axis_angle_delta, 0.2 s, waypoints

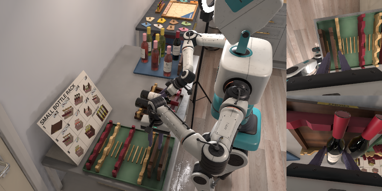R 456 11 67, 64 8 -76, 4 99 14, 63. L 339 382 129, 0 0 -100, 100 8 1, 33. Base. Camera 132 1050 1060, 28 -69 -67, -93 -36 -1

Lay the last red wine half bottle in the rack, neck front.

right position: 1.1 -0.8 3.7; rotation: 0.69 -0.57 -0.44 0.5
left position: 0.0 0.0 0.0
base: 0.0 0.0 0.0
